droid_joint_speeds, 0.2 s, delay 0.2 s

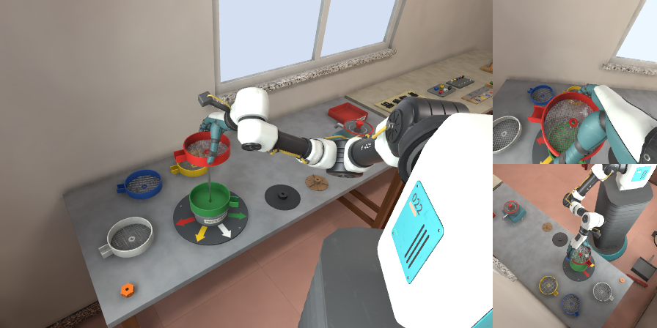R joints 3 43 129 11 -99 94, 433 -414 287, 40 14 -91, 34 -94 0, 96, tips 16 -23 117, 21 118 117, 4 117 120, -12 114 118, -29 108 100. Torso joints 435. Base. Camera 267 270 790, 6 -78 -63, -99 -10 3

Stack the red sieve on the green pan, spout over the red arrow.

[0.02, -0.03, 0.01, -0.03, -0.03, -0.03, 0.00, 0.000, 0.000, 0.000, 0.000, 0.000, 0.000, 0.000, 0.000, 0.000, 0.000, 0.000, 0.000, 0.000, 0.000, 0.000, 0.000, 0.000, 0.000, 0.00]
